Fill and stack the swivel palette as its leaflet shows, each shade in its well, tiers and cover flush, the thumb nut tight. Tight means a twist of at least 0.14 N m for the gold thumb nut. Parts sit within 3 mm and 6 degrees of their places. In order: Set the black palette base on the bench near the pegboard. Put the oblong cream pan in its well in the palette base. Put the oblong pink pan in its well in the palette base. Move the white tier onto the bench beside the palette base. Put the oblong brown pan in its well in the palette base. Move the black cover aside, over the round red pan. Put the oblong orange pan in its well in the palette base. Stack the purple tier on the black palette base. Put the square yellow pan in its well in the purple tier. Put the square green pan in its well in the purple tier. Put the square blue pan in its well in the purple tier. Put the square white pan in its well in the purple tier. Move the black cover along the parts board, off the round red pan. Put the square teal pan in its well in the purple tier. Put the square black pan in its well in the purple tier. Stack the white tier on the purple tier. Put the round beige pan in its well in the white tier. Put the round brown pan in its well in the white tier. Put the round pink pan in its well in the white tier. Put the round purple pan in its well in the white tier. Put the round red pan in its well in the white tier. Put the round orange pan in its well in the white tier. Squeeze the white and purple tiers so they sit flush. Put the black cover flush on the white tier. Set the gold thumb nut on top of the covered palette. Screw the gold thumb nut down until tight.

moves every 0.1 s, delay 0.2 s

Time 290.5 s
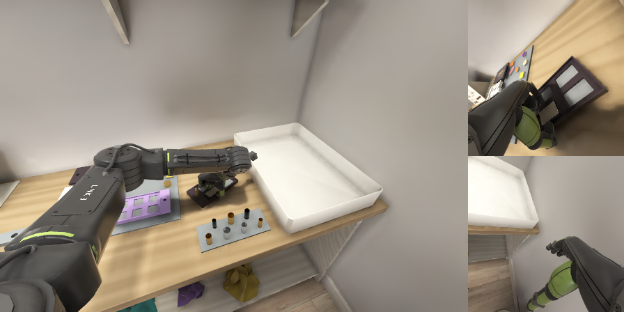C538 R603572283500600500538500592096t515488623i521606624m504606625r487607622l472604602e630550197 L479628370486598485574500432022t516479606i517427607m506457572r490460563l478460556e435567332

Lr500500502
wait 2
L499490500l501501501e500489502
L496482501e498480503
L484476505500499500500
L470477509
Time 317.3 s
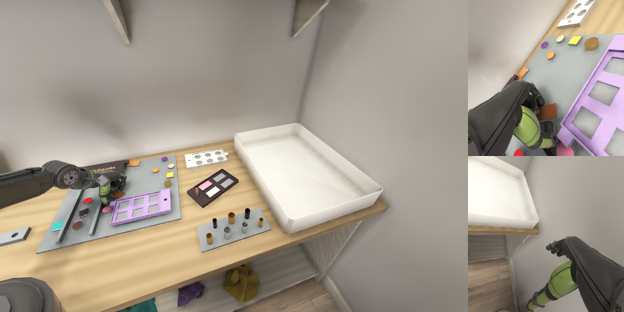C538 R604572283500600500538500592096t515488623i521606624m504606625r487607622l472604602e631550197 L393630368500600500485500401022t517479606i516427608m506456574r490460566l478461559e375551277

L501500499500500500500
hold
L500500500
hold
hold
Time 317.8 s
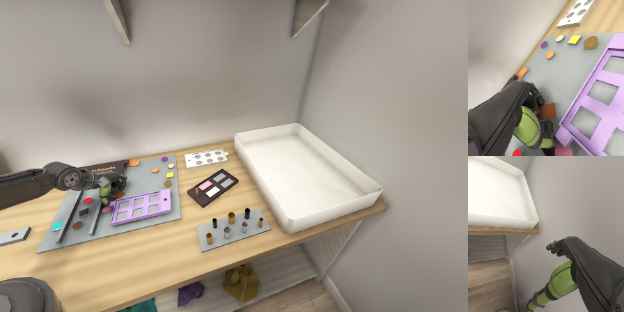C538 R604572283500600500538500592096t515488623i521606624m504606625r487607622l472604602e631550197 L393630368500600501485501401022t517479606i517427607m506456574r490460566l478461559e375551277

Lt500495500i500504501
hold
Li501505501
Li501505500
Li501505500
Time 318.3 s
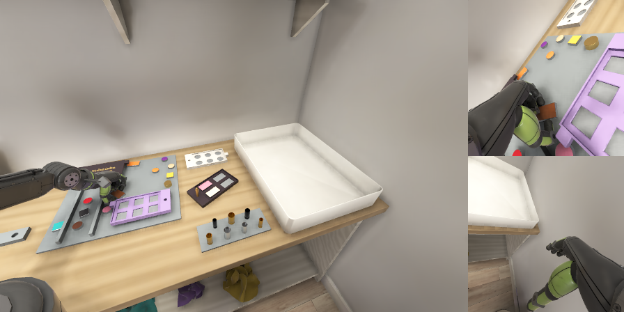C538 R604572283500600500538500592096t515488623i521606624m504606625r487607622l472604602e630550197 L393630368500600501485501401017t517475607i517430608m506456574r490460566l478461559e375551277

Lt500502499i500501499r500500499
Lt500499499i500502499m500500497r500500497l501500498
Lt500497499
Lt501495499i500504499m500500497r500500497l501499497
Lm500500497r500500497
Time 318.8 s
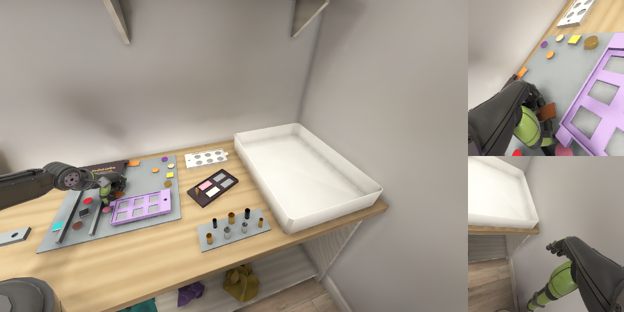C538 R604572283500600500538500592096t515488623i521606624m504606625r487607622l472604602e631550197 L393631368500600500485500401015t517475606i518433607m506456573r490460565l479461558e375551277

Lt501496499i501505499m500500497r500500497l501500498
Lt500496499m500500497r500500497l500500498
Lm500500497r500500497l500500498
Lm500500497l500500498
L501498500m500500497r500499497l500499498
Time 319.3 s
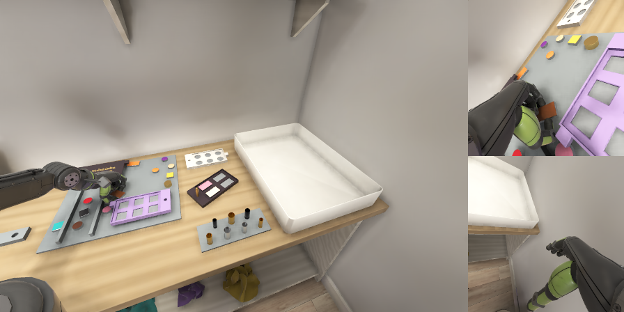C538 R604572283500600500538500592096t515488623i521606624m504606625r487607622l472604602e630550197 L393630368500600500485500401014t518474606i518434607m506456569r490460561l479460555e375551277

L501491500
L503481501m500500497l500499498
L514472503
L528469505500498500500m500499498r499499499
L544479507500492500500
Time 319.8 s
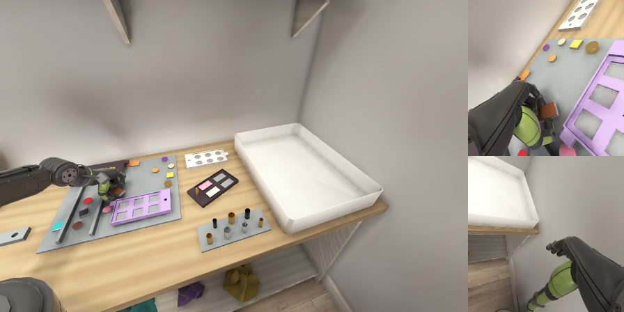C538 R604572283500600500538500592096t515488623i521606624m504606625r487607622l472604602e631550197 L393627368500600500485500401013t518473606i518434608m506456565r490459557l479459552e375551275

L555491509500486500500
L563498510500482500500r500498499l500499499
L566499511500478500500
L567499511500477501500
L567499511500477501500e537508560
